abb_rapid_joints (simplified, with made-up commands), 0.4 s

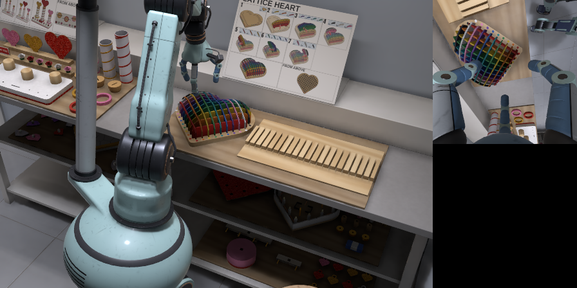R joints -41 10 107 -11 55 -114, 337 277 1003, 5 -2 -100, -94 33 -5, 90, tips 0 -53 147, 46 27 146, -46 26 147. Torso joints 231. Base. Camera -546 -914 1906, 49 62 -61, 78 -62 0
MoveAbsJ [-41.2,10.3,106.8,-11.2,54.7,-113.8], v10, fine, tool0;
g_MoveTo 90.2;
Set_thumb [0.0,-53.1,146.9];
Set_index [46.1,26.7,146.3];
Set_middle [-45.8,26.4,146.7];
Set_torso [230.8];
Set_base [0.0,0.0,0.0];

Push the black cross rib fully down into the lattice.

Stop;
